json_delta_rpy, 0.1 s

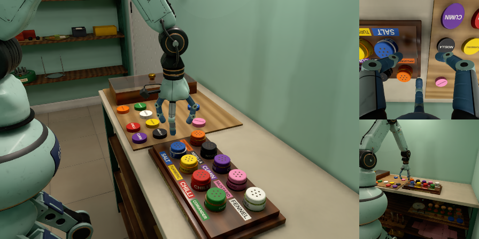R 416 -99 92, 1 -1 -100, 50 87 0, 78, tips 0 -47 147, 40 23 146, -41 23 146. Base. Camera 136 -768 494, 36 81 -47, 91 -40 0

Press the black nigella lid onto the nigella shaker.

{"arm": {"position": {"x": -6.5, "y": 20.0, "z": -6.2}}}
